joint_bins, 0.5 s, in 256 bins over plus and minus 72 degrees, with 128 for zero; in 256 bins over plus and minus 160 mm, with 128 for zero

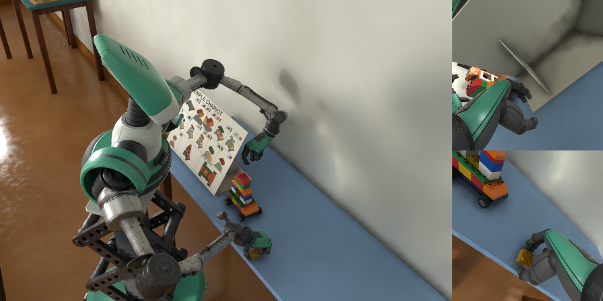R joints 69 49 -91 110 48 -42 26, 454 -63 15, 0 -1 -100, 68 73 -1, 40, tips 15 18 124, 23 74 125, 6 73 125, -10 40 66, -21 39 59. L joints 95 71 -108 89 120 -92 -127, 378 364 83, -1 1 -100, 77 64 0, 41, tips 15 -19 124, 24 -75 125, 6 -75 125, -10 -40 66, -21 -39 60. Torso joints 246. Base. Camera 519 -1072 1285, -14 77 -63, 98 20 3

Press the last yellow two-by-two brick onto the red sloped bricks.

128 128 128 128 128 128 128 38 128 133 128 128 122 128 128 122 128 128 128 128 128 128 128 128 128 128 128 128 128 128 108 128 128 128 128 128 128 128 128 128 128 128 128 128 128 128 128 128 128 128
